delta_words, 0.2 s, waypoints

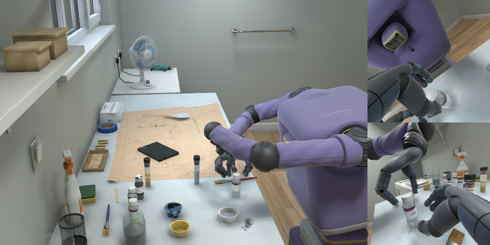R 177 760 1422, 31 59 -75, -83 -22 -52, 33, tips 17 16 105, 26 65 106, 7 65 106. L 201 722 1352, -1 100 0, -99 -1 -15, 46, tips 16 -7 106, 26 -69 107, 7 -69 107. Camera 828, 0 35 94, 100 1 0

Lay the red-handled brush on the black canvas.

R left 2 down 3 away 9 tipaway 4 ccw 9 tipleft 6 open 2t500498500i500502500m500502500 L right 1 up 16 ccw 3 close 2t501498500i500500500m500499500
